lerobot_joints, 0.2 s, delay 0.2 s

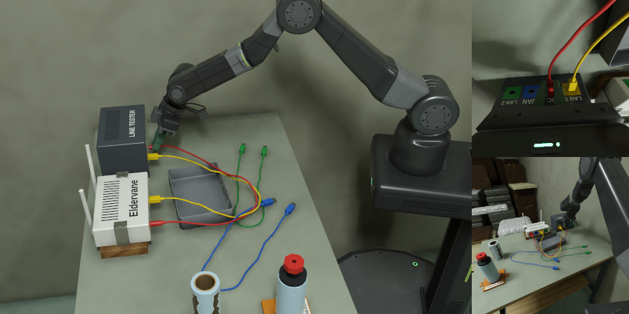R joints -7 61 59 9 35 -18, 787 48 60, 41 14 -90, -33 94 0, 12. Torso joints 481. Base. Camera 345 1195 939, 14 -78 -61, -98 -18 0
{"j1.pos": -7.3, "j2.pos": 60.9, "j3.pos": 59.1, "j4.pos": 8.7, "j5.pos": 35.2, "j6.pos": -18.2, "grip.pos": 11, "t1.pos": 480.6, "forward.pos": 0.0, "left.pos": 0.0, "turn_left.pos": 0.0}

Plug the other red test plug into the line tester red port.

{"j1.pos": -7.6, "j2.pos": 62.3, "j3.pos": 56.5, "j4.pos": 8.4, "j5.pos": 35.8, "j6.pos": -17.6, "grip.pos": 0, "t1.pos": 480.4, "forward.pos": 0.2, "left.pos": 0.1, "turn_left.pos": 0.0}
